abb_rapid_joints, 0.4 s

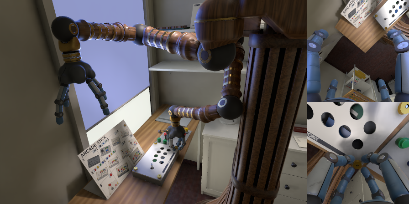R joints -103 58 133 114 -41 -72 66, 368 -59 920, 0 -1 -100, -15 -99 1, 33, tips 0 -26 179, 27 0 179, 0 26 179, -27 0 179. L joints -27 98 80 118 -102 -95 -2, 526 488 1450, 0 0 -100, 0 -100 0, 195, tips 0 110 179, 110 0 179, 0 -110 179, -110 0 179. Torso joints 643. Base. Camera -27 914 1722, 45 -80 -39, -88 -47 -7
T_ROB_R: MoveAbsJ [-103.1,58.3,132.8,114.3,-41.3,-71.7,66.3], vmax, fine, tool0;
T_ROB_R: g_MoveTo 33.1;
T_ROB_R: Set_thumb [0.0,-26.4,178.7];
T_ROB_R: Set_index [26.5,0.1,178.9];
T_ROB_R: Set_middle [-0.2,26.3,178.9];
T_ROB_R: Set_ring [-26.9,-0.4,179.2];
T_ROB_L: MoveAbsJ [-27.4,97.8,79.9,117.7,-101.6,-95.2,-1.5], vmax, fine, tool0;
T_ROB_L: g_MoveTo 195.4;
T_ROB_L: Set_thumb [0.0,109.8,178.8];
T_ROB_L: Set_index [109.9,0.0,178.8];
T_ROB_L: Set_middle [0.0,-109.9,178.8];
T_ROB_L: Set_ring [-109.9,0.0,178.8];
Set_torso [643.0];
Set_base [0.0,0.0,0.0];

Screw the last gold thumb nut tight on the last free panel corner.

T_ROB_R: MoveAbsJ [-103.1,58.3,132.8,114.4,-41.0,-71.9,27.0], vmax, fine, tool0;
T_ROB_R: g_MoveTo 33.7;
T_ROB_R: Set_thumb [0.0,-26.5,178.7];
T_ROB_R: Set_index [26.7,0.1,178.9];
T_ROB_R: Set_middle [-0.3,26.7,178.9];
T_ROB_R: Set_ring [-27.0,-0.4,179.2];
T_ROB_L: MoveAbsJ [-27.3,97.7,79.9,117.7,-101.5,-95.2,-1.6], vmax, fine, tool0;
Set_base [-0.1,0.0,0.0];
